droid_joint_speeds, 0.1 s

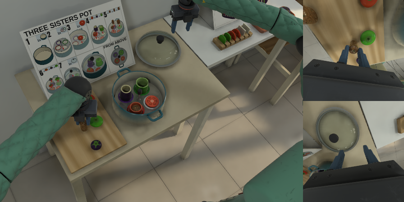R joints 105 25 -96 79 -77 93 -127, 894 -56 962, 0 0 -100, 2 -100 0, 58. L joints -38 105 42 126 101 -85 31, 579 430 874, 0 0 -100, -25 -97 0, 27. Torso joints 459. Base. Camera -20 449 1917, 50 -24 -83, -28 -95 10

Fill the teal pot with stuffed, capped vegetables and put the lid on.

[0.00, 0.00, 0.00, 0.00, 0.00, 0.00, 0.00, 0.47, 0.00, 0.00, 0.00, 0.00, 0.00, 0.00, 0.00, 0.77, 0.000, 0.000, 0.000, 0.00]
